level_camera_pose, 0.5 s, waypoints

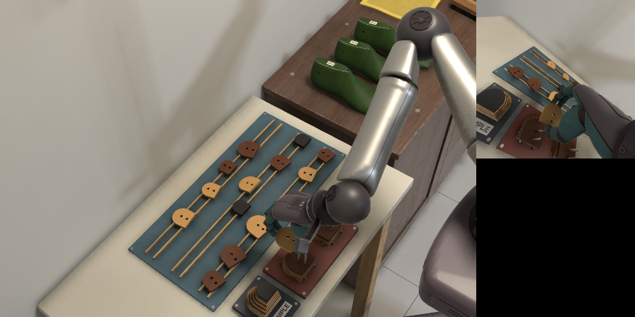R 33 1121 679, -2 100 1, -79 -2 61, 45, tips 15 17 124, 24 76 126, 6 77 125, -10 43 56, -22 41 51. Base. Camera 1211, -5 78 62, 100 6 0
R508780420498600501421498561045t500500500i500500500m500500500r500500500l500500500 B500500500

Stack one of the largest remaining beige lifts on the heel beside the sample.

R514782414499600501421498561030t501516497i499492499m500491498r501499501
